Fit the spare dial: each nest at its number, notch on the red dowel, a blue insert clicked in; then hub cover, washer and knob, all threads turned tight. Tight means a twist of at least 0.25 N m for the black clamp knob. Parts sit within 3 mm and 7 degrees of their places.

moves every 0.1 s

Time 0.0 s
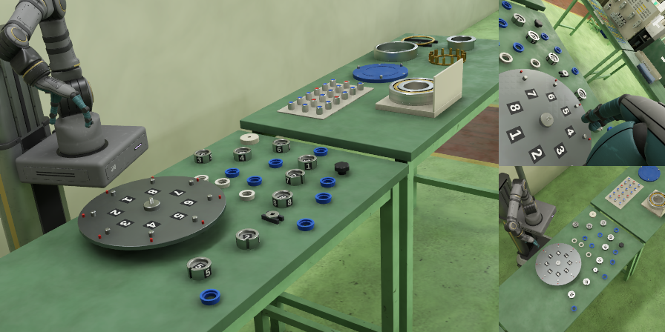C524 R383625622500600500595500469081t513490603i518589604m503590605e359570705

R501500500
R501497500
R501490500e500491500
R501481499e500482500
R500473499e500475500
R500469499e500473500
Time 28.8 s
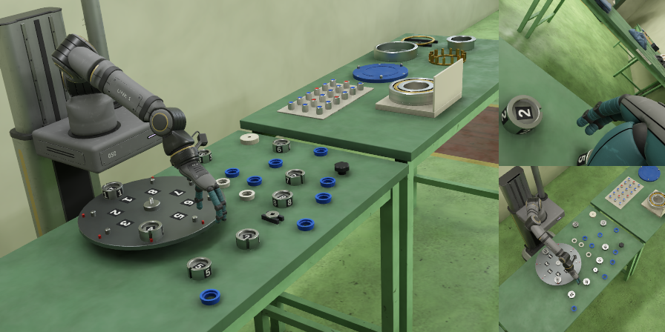C524 R465670579500600501560500420070t513498605i520580606m505581606e387593644

R565523503499502500500
R548529503
R530531502499501500500
R514523501
hold
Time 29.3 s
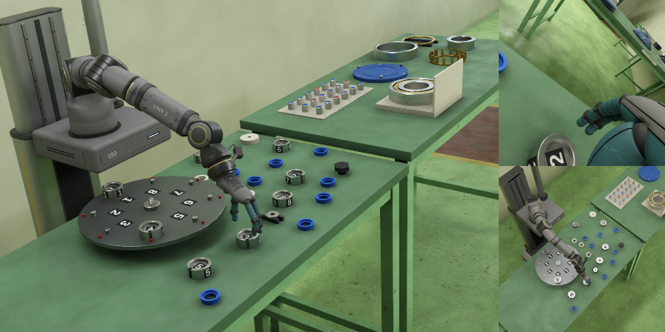C524 R481680581500600500558500419070t513498605i520580606m505581606e404607645

hold
hold
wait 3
R499500499
R498500499
hold
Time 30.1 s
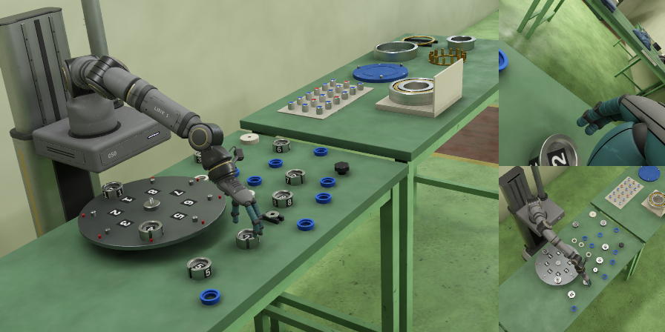C524 R481681581500600500558500419070t513498605i520580606m505581606e405608645

R499499499
hold
hold
hold
R500509500t500504500i500496500m500496500
R500518500
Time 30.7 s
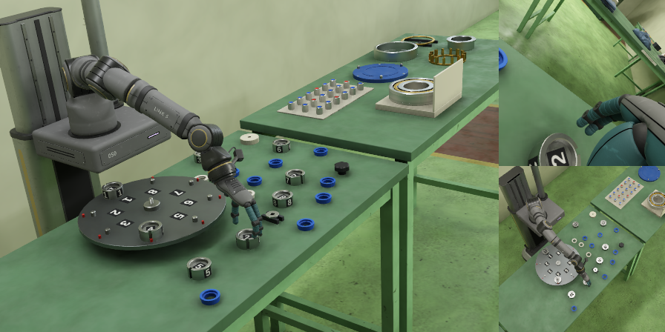C524 R481682580500600500558500419066t513500605i520578606m505579606e405608645

R500522500t500504500i500496500m500496500
R500519500t500504500i500496500m500495500
R500512500t500504500i500496500m500495500
R500506500t500504500i500496500m500495500
Rt500504500i500496500m500495500
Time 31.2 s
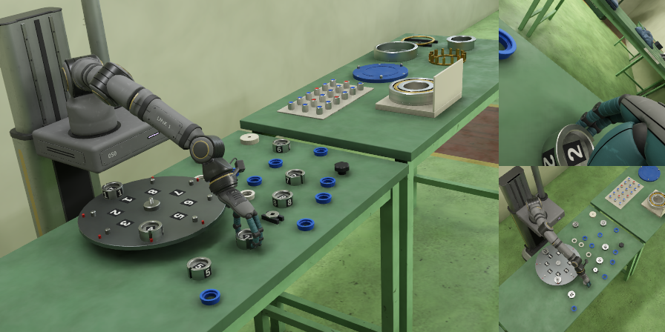C524 R481688580500600500558500419054t513506605i520572606m505572606e406612645

Rt500504500i500496500m500495500
Ri500496500m500495500
Rt500504500i500495500m500494500
Rt500499500i500495500m500500499
Rt500505500i500498500m500497499
Rt501519498i499493499m500491498
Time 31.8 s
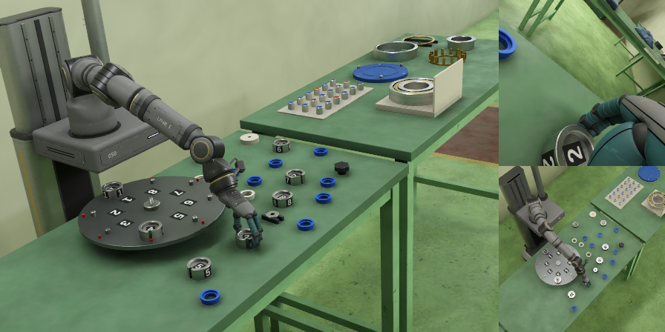C524 R481689580500600500558500419046t513509605i520567606m505567605e406612645

Rt502531493i498487497m500486496
Rt502533492i498485497m499484496
Rt503534491i499483497m499482495
hold
Rt502533491
R500498500
R500496500
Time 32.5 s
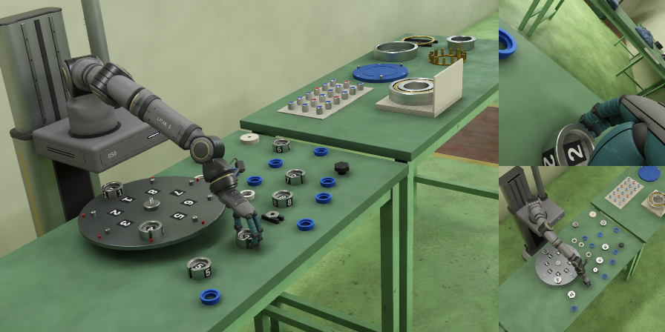C524 R481689580500600500558500419044t513510605i521567605m505566605e406612645

R500490500
R498483500500501500500
R493472502500503500500
R485461504500507500500e485464501
R470456510500514500500
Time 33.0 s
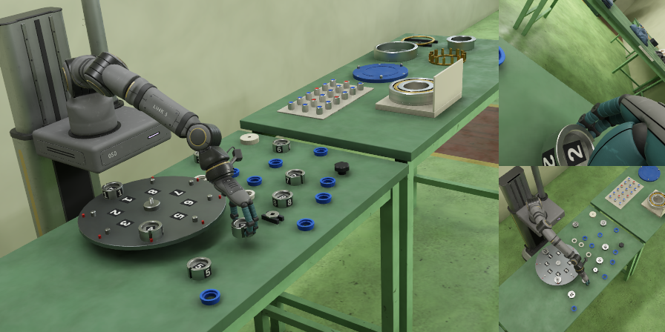C524 R478680581500600500555500416044t513510605i521567605m505566605e404606645

R453458515500521500500
R439466520500528500500
R430475522501532500500
R426483523501534500500
R425488523501534500500e483458530
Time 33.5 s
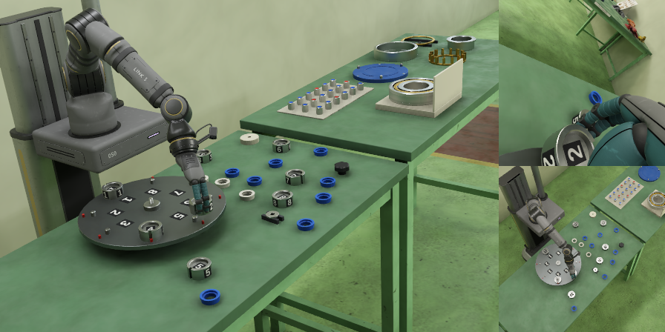C524 R453668589501600500518500402044t513510605i521567605m505566605e395580654

R425493523500535501500e484466528
R425495524500535501500e484472526
R425498524500535501500
R425499524501535501500
R425500524501535501500
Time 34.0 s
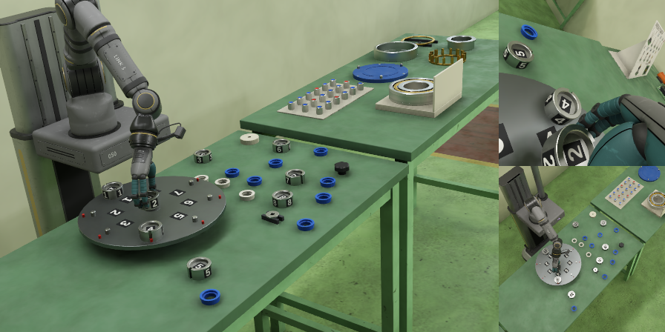C524 R423667597501600500470500405044t513510605i521567605m505566605e388568665

R425501524501535501500
R426503524500535501500
R428506523500534500500
R440509519500528500500
R455510515500521501500
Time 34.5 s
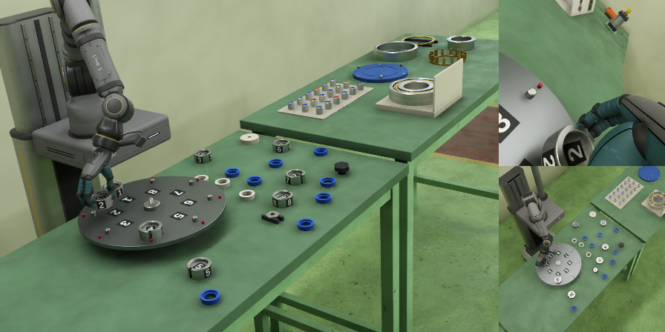C524 R394669606501600500431500428044t513510605i521567605m505566605e384563671

R473508509501513501500i497482496
hold
hold
hold
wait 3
R501499500
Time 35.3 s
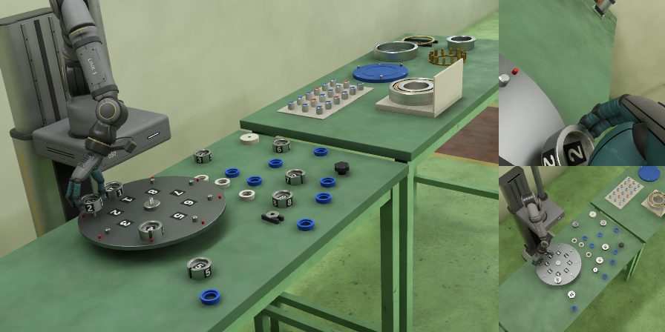C524 R389671607500600501425500434044t513510605i519567605m504566605e383564671

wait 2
R501502500500499500500
R501506500500498500500
R501509500
R501510499
R500510499e499505491
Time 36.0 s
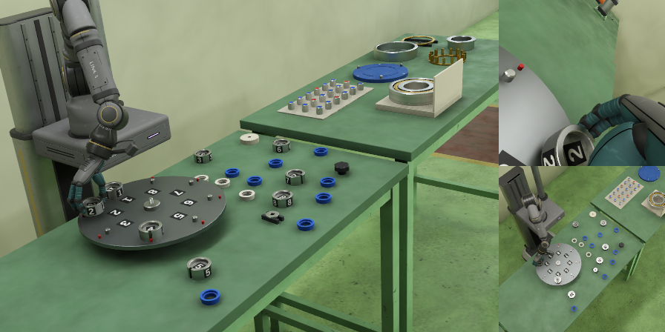C524 R390674607500600500426500432044t513510605i519567605m504566605e384565669

R500510500
hold
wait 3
R501501500t500518497i500491499m501491498
R501499500t500499500i500499500m500499500
R501494500i500501500m500501500
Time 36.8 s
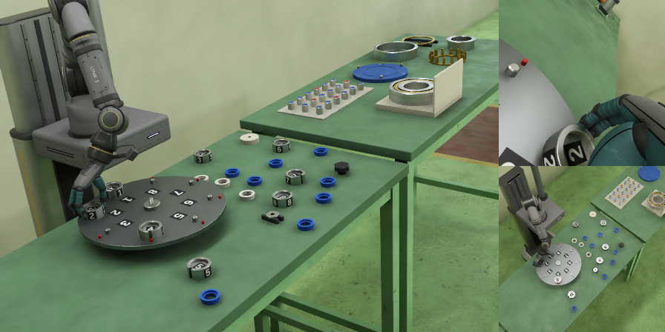C524 R390676607500600500426500432045t513509605i520568605m505567605e384566667

R502488500500499500500t500499500i499501500m500501500
R508481501500496500500t500499500i500502500m500501500
R518478503500491500500t500498500i500502500m500502500
R537482505500481500500t500492500i500508500m500507500
R555489508500472500500t500490500i500512500m501511499
